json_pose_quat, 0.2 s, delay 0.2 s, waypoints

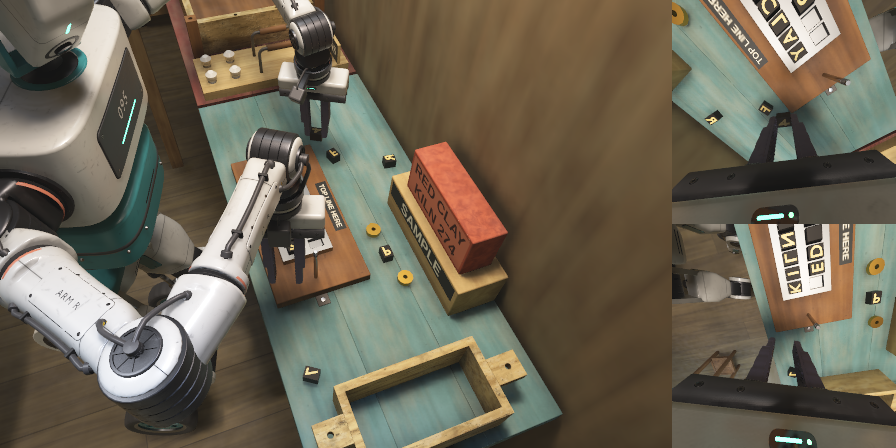R 389 -183 110, 0 -13 -99, 100 -4 0, 33. L 447 189 80, 3 13 -99, -98 19 -1, 25. Base. Camera 437 -598 845, 4 57 -82, 100 -4 3
{"right": {"position": [0.389, -0.183, 0.110], "rotation": [0.046, 0.718, 0.693, -0.046], "gripper": 0.033}, "left": {"position": [0.447, 0.189, 0.080], "rotation": [0.053, -0.635, 0.770, 0.040], "gripper": 0.025}, "base": [0.000, 0.000, 0.000]}

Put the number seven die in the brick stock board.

{"right": {"position": [0.414, -0.293, 0.097], "rotation": [0.064, 0.773, 0.626, -0.078]}, "left": {"position": [0.372, 0.105, 0.096], "rotation": [0.041, -0.782, 0.620, 0.051], "gripper": 0.000}}
